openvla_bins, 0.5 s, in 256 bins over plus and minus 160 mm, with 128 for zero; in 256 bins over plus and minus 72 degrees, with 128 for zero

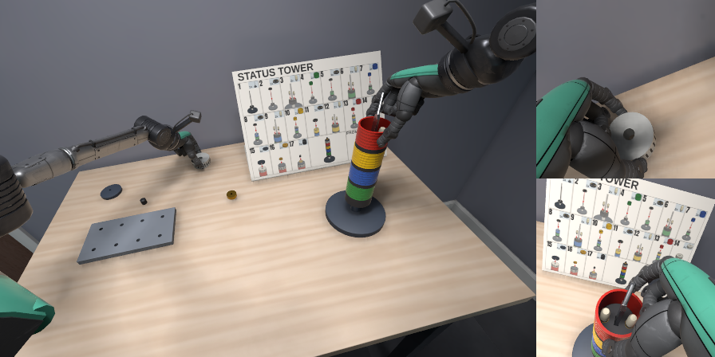R 198 -93 459, -34 71 62, -2 -67 74, 39, tips 16 10 125, 15 82 125, 6 45 65, -10 41 58, -22 41 52. L -218 -64 803, 36 63 69, 27 64 -72, 34, tips 15 -13 124, 15 -81 125, 6 -45 64, -10 -42 58, -21 -41 52. Base. Head 25 33. Camera 1255, -7 -74 -67

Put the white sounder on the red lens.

128 128 128 128 128 128 129 128 125 128 128 135 128 128 127 134 128 127 133 128 127 132 128 127 127 128 128 128 50 128 128 128 128 128 128 128 128 128 128 128 128 128 128 128 128 128 128 128 128
